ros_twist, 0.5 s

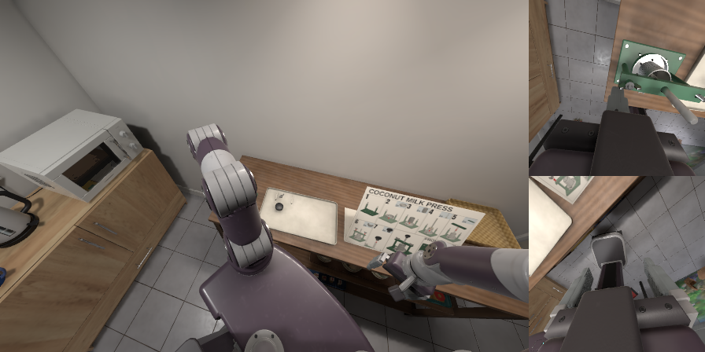R 320 -138 265, 0 0 -100, 0 -100 0, 94. L 173 596 152, 0 -1 -100, 52 -86 1, 0. Base. Head 47 52. Camera -8 58 875, 42 45 -79, 73 -68 0

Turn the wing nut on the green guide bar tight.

right_twist: {linear: {x: 0.001, y: 0.000, z: 0.000}, angular: {x: 0.00, y: 0.00, z: 0.00}}
right_gripper: {position: 0.094}
left_twist: {linear: {x: 0.090, y: 0.008, z: -0.002}, angular: {x: 0.00, y: 0.00, z: 0.00}}
left_gripper: {position: 0.000}
cmd_vel: {linear: {x: 0.000, y: 0.000}, angular: {z: 0.000}}
head: {pan: 0.00, tilt: 0.00}
